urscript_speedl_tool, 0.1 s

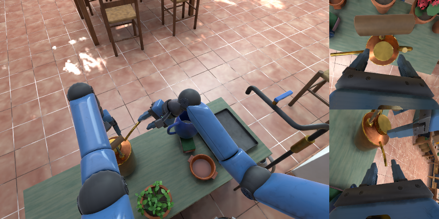R -87 635 374, -72 69 4, -64 -68 36, 40. L -226 647 300, 17 95 -26, -82 0 -57, 80. Camera 902, -1 82 57, 100 2 0

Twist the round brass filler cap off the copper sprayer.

speedl(in_tool([0.000, 0.005, 0.109, 0.00, 0.00, 0.00]), a=5) # right
rq_move(154) # right
speedl(in_tool([0.003, -0.003, 0.062, -0.04, -0.04, 0.29]), a=5) # left
rq_move(38) # left
